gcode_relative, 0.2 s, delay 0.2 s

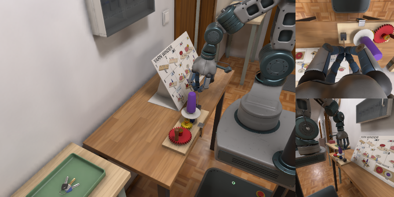R 325 -103 923, 15 4 -99, 71 69 13, 7, tips 0 -13 156, 12 0 157, 0 13 157, -12 0 157. Base. Camera 56 713 1500, 45 -66 -60, -85 -52 -7

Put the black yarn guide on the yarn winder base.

G91 G1 X0.8 Y0.4 Z-6.4 A0.0 B0.0 C0.0 S0.0
M100 (thumb) 0.0 10.0 -7.3
M100 (index) -15.0 0.0 -12.0
M100 (middle) 0.5 -14.5 -12.0
M100 (ring) 14.0 0.0 -13.0
